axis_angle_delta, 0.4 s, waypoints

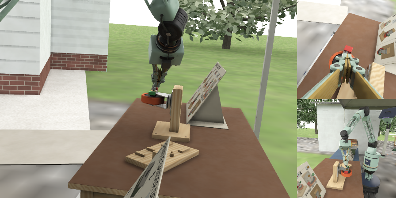R 935 245 213, 40 58 -71, 82 -57 0, 0. Base. Camera -33 -762 450, 66 72 -22, 74 -66 7

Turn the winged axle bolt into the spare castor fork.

position: -1.7 2.9 -0.1; rotation: -0.19 0.79 0.59 0.6
base: 0.0 0.0 0.0
